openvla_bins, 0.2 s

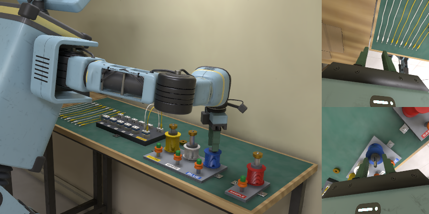R 173 125 1335, -3 95 30, 13 31 -94, 39. L -506 -130 1816, -4 95 30, 73 24 -64, 39. Base. Camera 605, 3 -95 -30

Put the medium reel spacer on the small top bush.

122 97 125 128 128 128 90 128 128 128 128 128 128 91 128 128 128
